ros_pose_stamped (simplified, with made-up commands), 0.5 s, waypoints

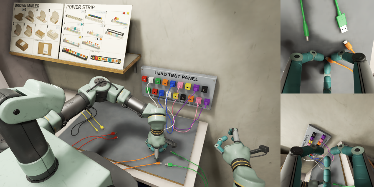R 585 -312 204, 90 42 -12, -10 -6 -99, 19, tips 0 -18 132, 15 9 132, -15 9 132. L 482 -30 16, -1 0 -100, -88 -47 0, 21, tips 0 19 132, 16 -9 132, -16 -9 132. Base. Camera -53 -350 799, 66 50 -56, 57 -82 -6
right_pose: {position: {x: 0.5848, y: -0.3119, z: 0.2043}, orientation: {x: -0.632, y: 0.400, z: -0.359, w: 0.559}}
right_gripper: {position: 0.0191}
right_thumb: {thumb_x: 0.0000, thumb_y: -0.0175, thumb_z: 0.1321}
right_index: {index_x: 0.0152, index_y: 0.0089, index_z: 0.1324}
right_middle: {middle_x: -0.0153, middle_y: 0.0085, middle_z: 0.1323}
left_pose: {position: {x: 0.4823, y: -0.0302, z: 0.0157}, orientation: {x: -0.858, y: 0.514, z: 0.003, w: 0.001}}
left_gripper: {position: 0.0209}
left_thumb: {thumb_x: 0.0000, thumb_y: 0.0189, thumb_z: 0.1323}
left_index: {index_x: 0.0157, index_y: -0.0088, index_z: 0.1323}
left_middle: {middle_x: -0.0159, middle_y: -0.0091, middle_z: 0.1323}
base: {forward: 0.0000, left: 0.0000, turn_left: 0.000}

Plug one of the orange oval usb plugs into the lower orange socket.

right_pose: {position: {x: 0.5846, y: -0.3114, z: 0.2046}, orientation: {x: -0.632, y: 0.399, z: -0.359, w: 0.559}}
right_gripper: {position: 0.0192}
right_index: {index_x: 0.0148, index_y: 0.0093, index_z: 0.1324}
right_middle: {middle_x: -0.0154, middle_y: 0.0086, middle_z: 0.1322}
left_pose: {position: {x: 0.4822, y: -0.0306, z: 0.0111}, orientation: {x: -0.857, y: 0.515, z: 0.002, w: 0.001}}
left_gripper: {position: 0.0124}
left_thumb: {thumb_x: 0.0000, thumb_y: 0.0138, thumb_z: 0.1329}
left_index: {index_x: 0.0116, index_y: -0.0068, index_z: 0.1329}
left_middle: {middle_x: -0.0120, middle_y: -0.0071, middle_z: 0.1330}
base: {forward: 0.0002, left: 0.0001, turn_left: 0.000}
